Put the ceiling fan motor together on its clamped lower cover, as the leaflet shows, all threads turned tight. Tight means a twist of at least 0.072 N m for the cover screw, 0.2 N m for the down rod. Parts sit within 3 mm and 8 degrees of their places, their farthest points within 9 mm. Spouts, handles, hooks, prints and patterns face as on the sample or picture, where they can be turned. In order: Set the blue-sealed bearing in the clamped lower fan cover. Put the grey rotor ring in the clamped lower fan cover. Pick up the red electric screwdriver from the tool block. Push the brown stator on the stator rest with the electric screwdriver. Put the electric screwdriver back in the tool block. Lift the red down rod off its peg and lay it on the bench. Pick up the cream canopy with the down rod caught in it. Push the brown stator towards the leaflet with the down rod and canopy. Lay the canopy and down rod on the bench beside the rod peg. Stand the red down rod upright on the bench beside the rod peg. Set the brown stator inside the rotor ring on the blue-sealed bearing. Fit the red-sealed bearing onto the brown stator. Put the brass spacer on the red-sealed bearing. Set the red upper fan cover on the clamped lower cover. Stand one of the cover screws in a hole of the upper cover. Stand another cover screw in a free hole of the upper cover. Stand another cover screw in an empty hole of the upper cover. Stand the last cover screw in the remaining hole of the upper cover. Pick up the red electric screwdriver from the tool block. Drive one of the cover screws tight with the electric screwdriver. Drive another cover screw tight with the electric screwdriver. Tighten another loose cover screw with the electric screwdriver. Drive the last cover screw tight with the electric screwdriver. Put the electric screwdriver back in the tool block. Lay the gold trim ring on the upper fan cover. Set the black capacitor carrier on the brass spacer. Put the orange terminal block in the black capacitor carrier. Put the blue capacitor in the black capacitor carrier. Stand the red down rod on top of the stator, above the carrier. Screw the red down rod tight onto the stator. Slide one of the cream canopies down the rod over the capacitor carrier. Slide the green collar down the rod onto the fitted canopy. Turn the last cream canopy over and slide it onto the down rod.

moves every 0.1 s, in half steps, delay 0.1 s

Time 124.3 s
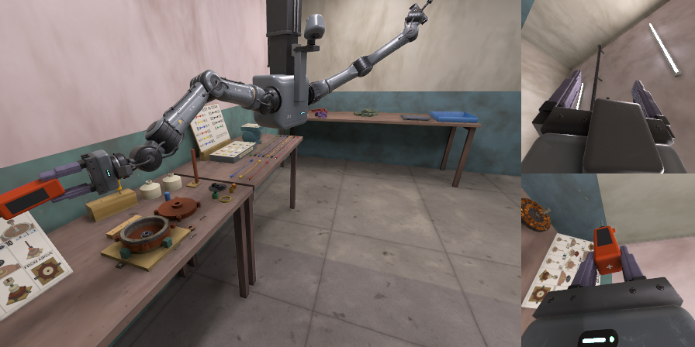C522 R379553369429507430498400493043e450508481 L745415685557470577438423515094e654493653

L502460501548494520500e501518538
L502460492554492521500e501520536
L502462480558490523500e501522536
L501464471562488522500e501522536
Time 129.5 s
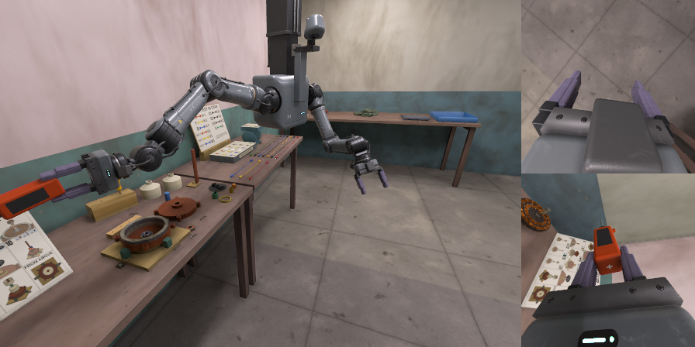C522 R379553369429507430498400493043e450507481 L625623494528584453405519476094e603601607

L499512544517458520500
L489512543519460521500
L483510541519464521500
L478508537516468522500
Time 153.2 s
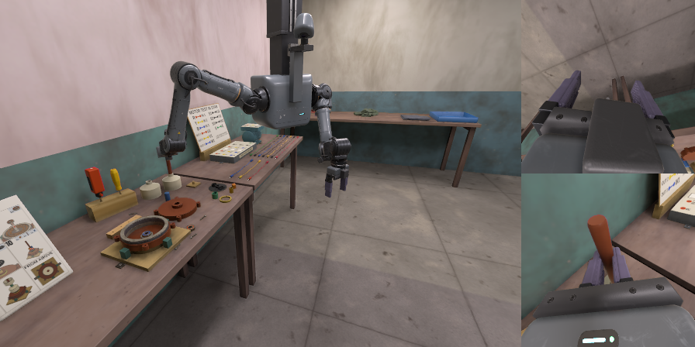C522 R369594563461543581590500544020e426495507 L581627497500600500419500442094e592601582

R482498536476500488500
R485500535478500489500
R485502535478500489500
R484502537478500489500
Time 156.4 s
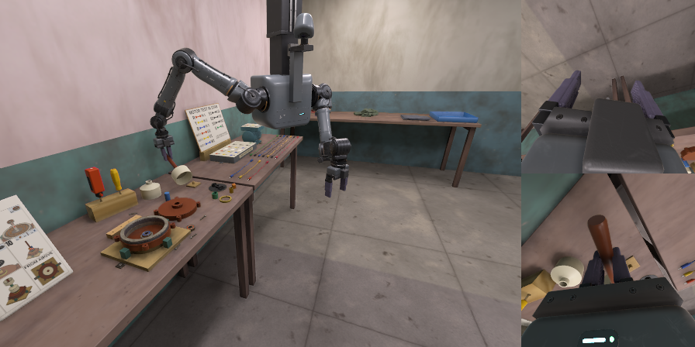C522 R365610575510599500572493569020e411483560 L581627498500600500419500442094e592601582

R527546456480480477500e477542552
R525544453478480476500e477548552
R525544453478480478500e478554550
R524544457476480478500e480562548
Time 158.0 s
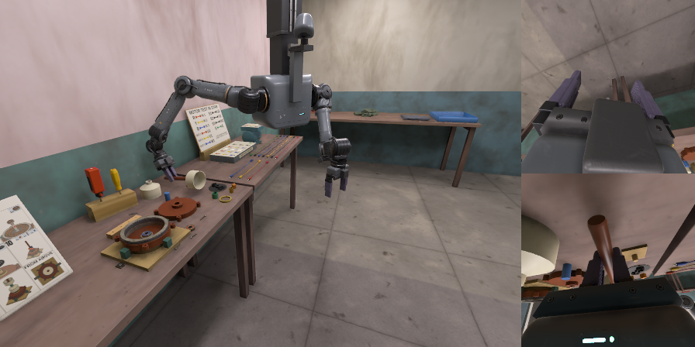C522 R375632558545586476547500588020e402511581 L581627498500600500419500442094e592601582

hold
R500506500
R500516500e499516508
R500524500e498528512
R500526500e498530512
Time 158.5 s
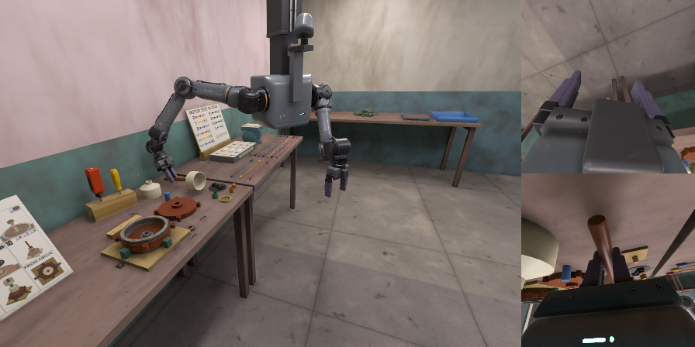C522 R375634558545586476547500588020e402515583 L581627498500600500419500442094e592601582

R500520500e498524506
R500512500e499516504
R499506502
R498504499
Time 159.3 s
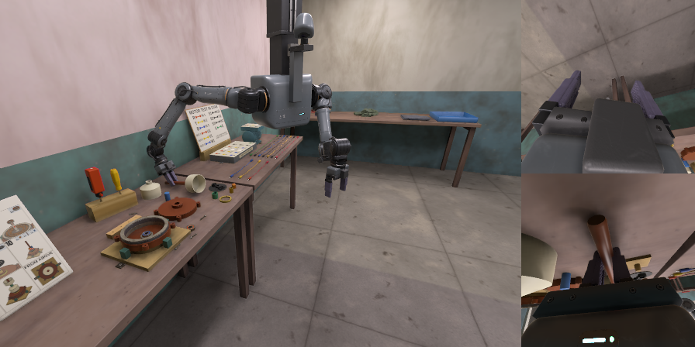C522 R375639558545586476547500588020e401519584 L581627498500600500419500442094e592601582

hold
hold
R501502498502500501500
hold
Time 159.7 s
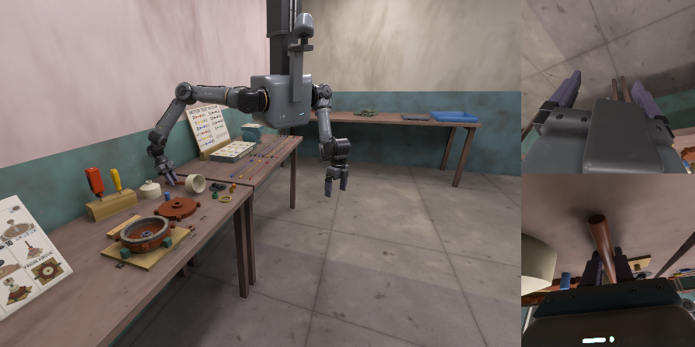C522 R376639558545586475547500588038e401519584 L581627498500600500419500442094e592601582

hold
R499486502
R500464500
R500448500501500503500
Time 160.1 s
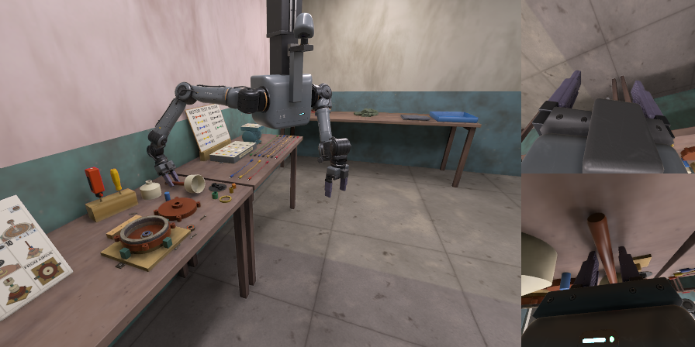C522 R375637558545586476547500588038e402516584 L581627498500600500419500442094e592601582

R500446500503500505500
R503454499506500513500
R508464496512500523500
R513470494516500530500e526420491
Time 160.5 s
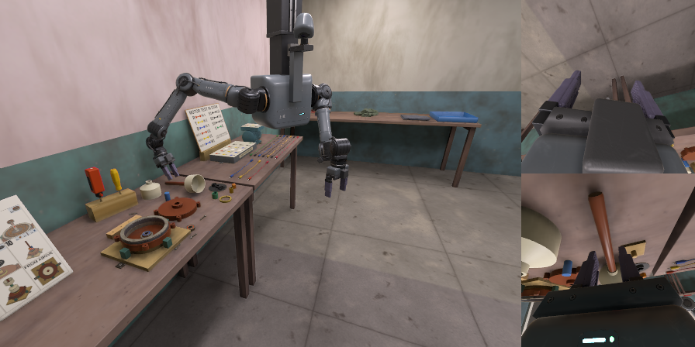C522 R376626558538590480547500588038e406502586 L581627498500600500419500442094e592601582

R513470494517500533500e527414469
R513470494517500533500e527418456
R513470494519500533500e528426452
R513468494519500533500e529432442
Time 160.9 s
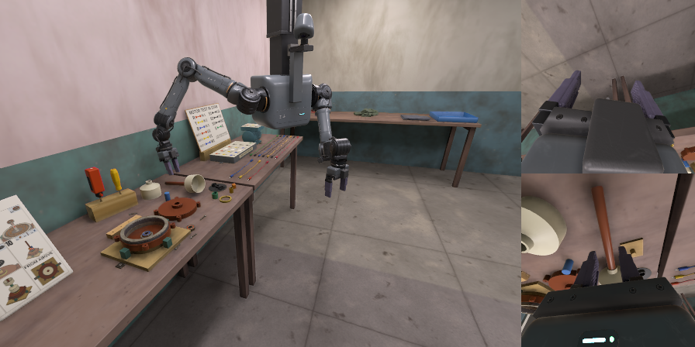C522 R378619557514599492547500588038e412485577 L581627498500600500419500442094e592601582

R513468494517500533500e531436428
R513468494517500533500e534442414
R513468492517500533500e537452405
R513466494519500533500e538460399
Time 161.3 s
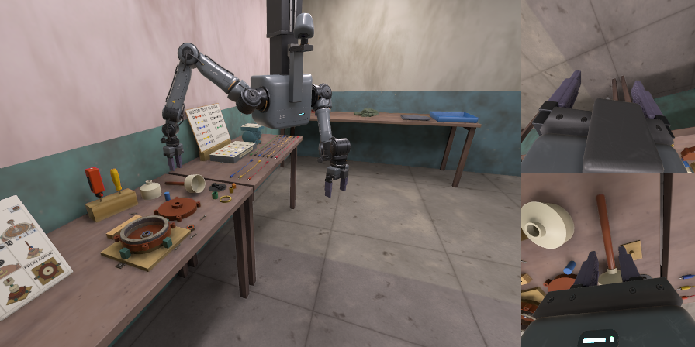C522 R381612555488599506547500588038e419472559 L581627498500600500419500442094e592601582

R513464494519500533500e542470394
R513464494516500535500e547480393
R513466494517500533500e543490411
R512476495516500528500
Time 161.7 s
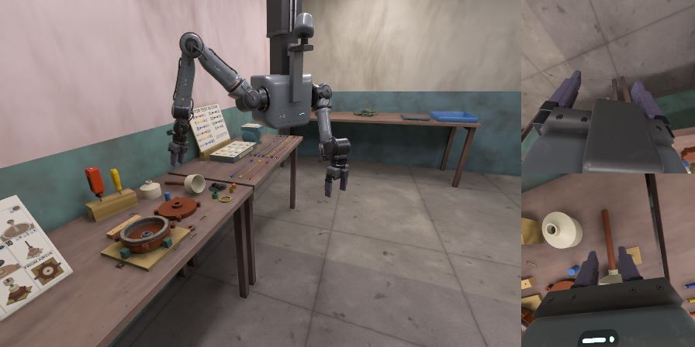C522 R384604554463591519547500588038e429467537 L581627497500600500419500442094e592601582

R508492496512500521500
R505502497506500513500
hold
hold
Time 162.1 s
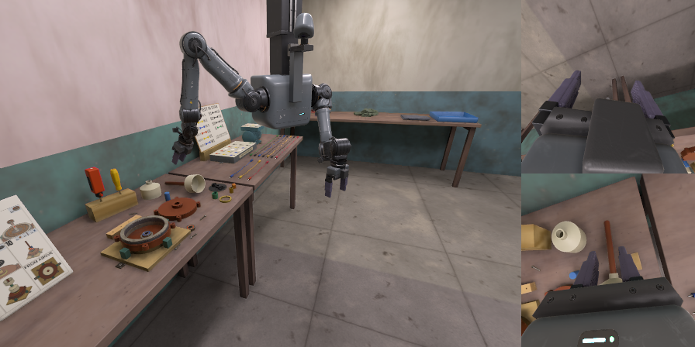C522 R386602553451584526547500588038e429469531 L581627498500600500419500442094e592601582

hold
R500502500 B501502504
B505508514
B511516528
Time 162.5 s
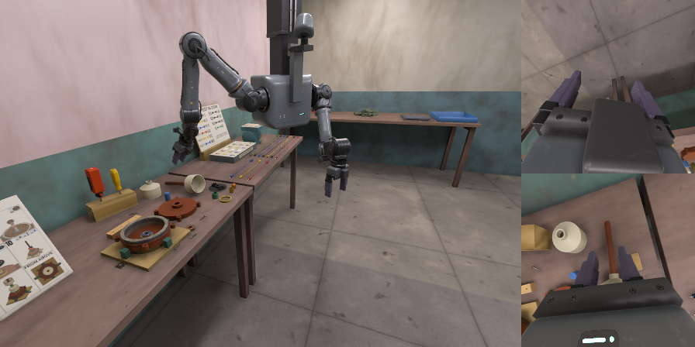C522 R386602551451584525546500589038e432469529 L582627498500600500419500441094e594601583

B516524543
B519531555
B522536563
B524539568
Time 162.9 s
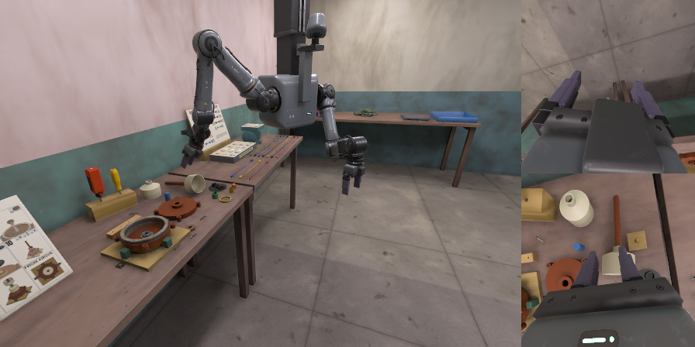C522 R409603532448584518533500594038e460469515 L611627507500600500429500430094e611601594

B524540570
B523539569
B522536564
B520532556
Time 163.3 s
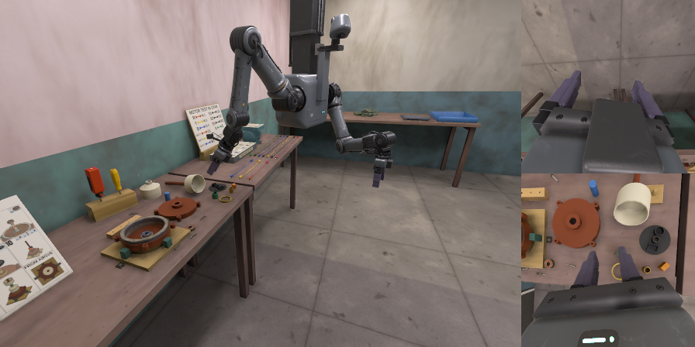C522 R447603509446584507513500599038e500469503 L650627527500600500445500417094e631601612

B516525544
B511517531
B506509517
hold
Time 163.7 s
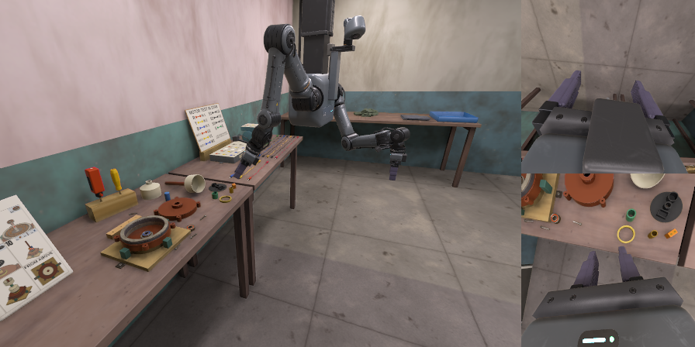C522 R471603500445584500500500600038e520469501 L670627543500600500456500410094e639601622

hold
hold
hold
hold
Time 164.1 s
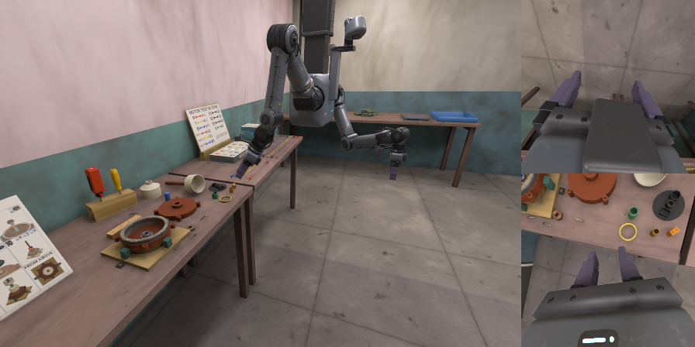C522 R471603500445584500500500600038e520469501 L669627543500600500456500410094e639601622

hold
hold
R487506508503504505500
R471512520505510512500
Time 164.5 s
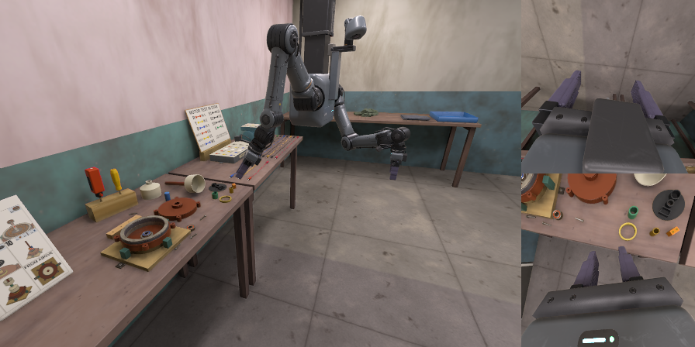C522 R471603500445583500501500600038e520470499 L670627543500600500456500410094e639601622

R454520532507514519500
R441524540509518524500
R435526545508520528500
R435526545508520528500
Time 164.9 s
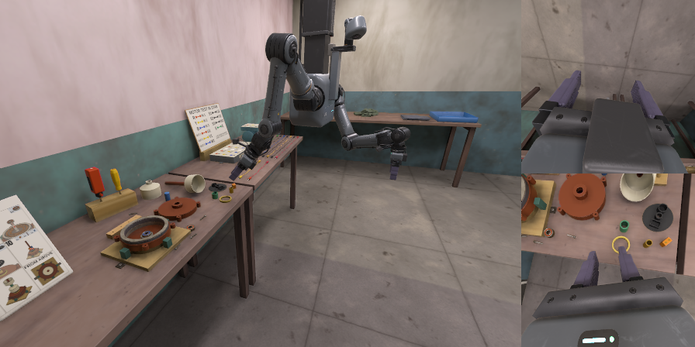C522 R460607507434574512513495599038e517484489 L670627543500600500456500410094e639601622

R435526545508518528500
R435526545508518528500
R437526545508518528500
R437524545507516530500
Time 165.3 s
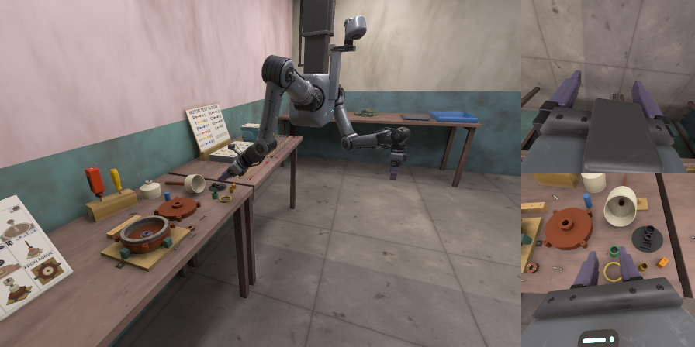C522 R445613517423557527528494596038e513504481 L670627543500600500456500410094e639601622

R438524543507516530500
R440524544505516529500
R440524544505514529500
R443524541506514527500
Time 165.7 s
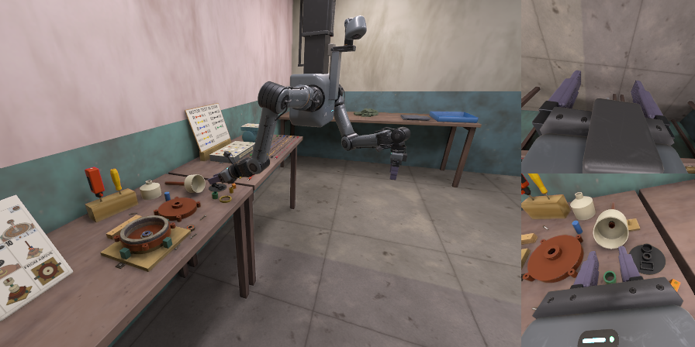C522 R432619527416538539541497591038e509527479 L670627543500600500456500410094e639601622

R460526527506510521500
R481524513503504511500
R494516505500502506500
R497508501
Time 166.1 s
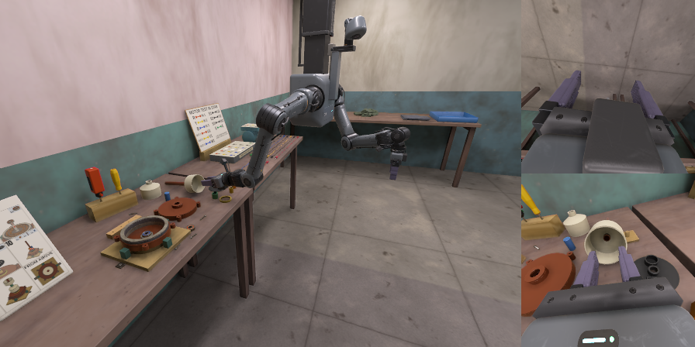C522 R424624532415525545547500588038e508540481 L670627543500600500456500410094e639601622

R498504499
hold
hold
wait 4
R491504503502502501520
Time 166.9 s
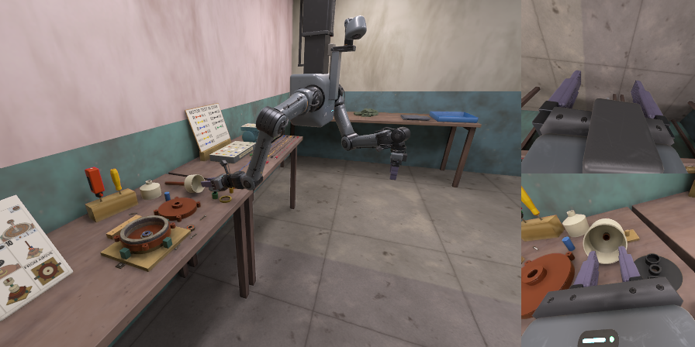C522 R424625532414524546547500588038e508540481 L670627543500600500456500410094e639601622

R479506506
R468508509501504503500
R463510509
R467508512
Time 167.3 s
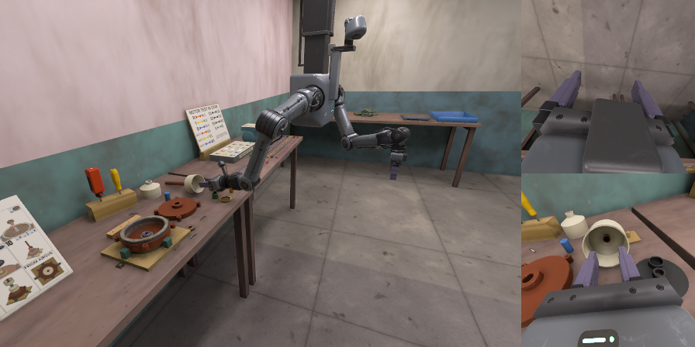C522 R419626534415523548549500587049e507545483 L670627543500600500456500410094e639601622

R471508512500502500500
R475508513
R475506513
R480504510
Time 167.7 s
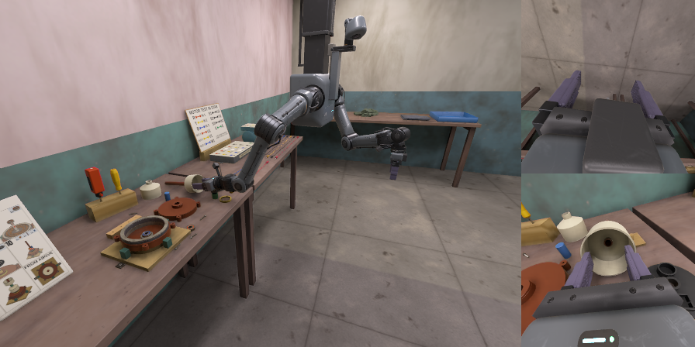C522 R412628537416523549550500587058e505549485 L670627543500600500456500410094e639601622

R487502506500500500536
R495502503
hold
hold
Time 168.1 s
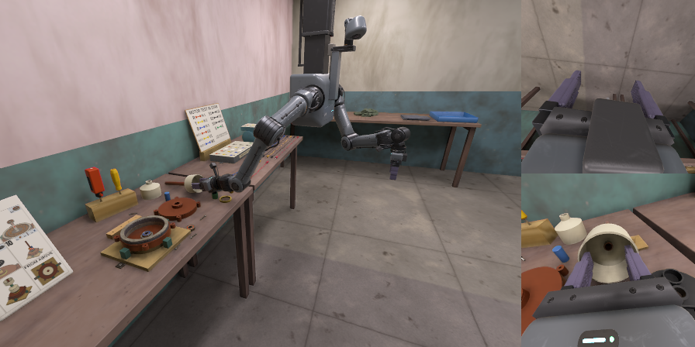C522 R410629538416523549550500587060e505550486 L670627543500600500456500410094e639601622

hold
hold
hold
R500502500
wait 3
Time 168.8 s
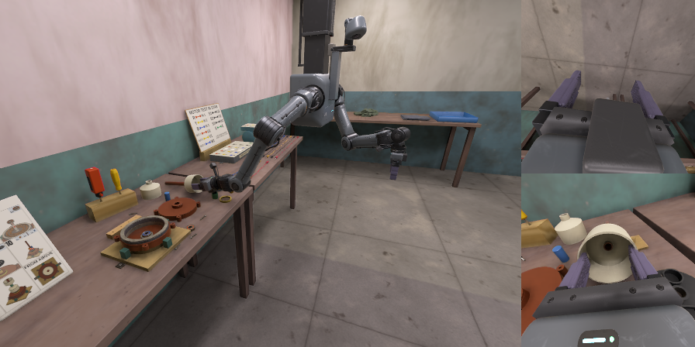C522 R410628538416522549550500587071e505550486 L670627543500600500456500410094e639601622

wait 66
R499494502
R497486503
R495478503499498497500
R493472502497498495500
